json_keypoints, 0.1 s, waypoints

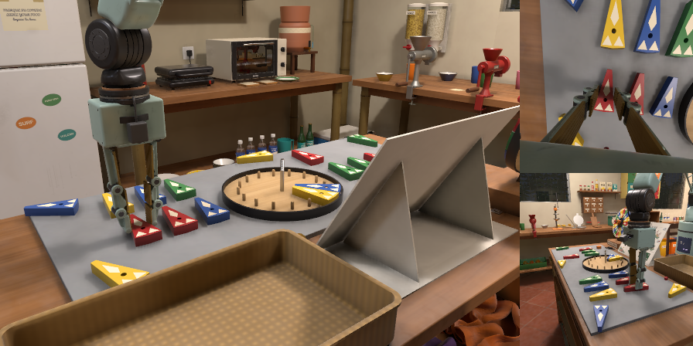R 794 332 53, 0 0 -100, -2 -100 0, 39. Base. Camera 6 592 431, 76 -55 -34, -59 -81 -1
{"arm": {"points": [794.3, 331.8, 172.9, 795.0, 361.9, 53.0, 793.9, 302.5, 52.8]}, "base": [0.0, 0.0, 0.000]}

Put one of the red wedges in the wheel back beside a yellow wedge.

{"arm": {"points": [791.0, 323.7, 207.3, 791.6, 346.9, 87.2, 790.2, 299.4, 87.4]}, "base": [0.0, -0.3, 0.000]}
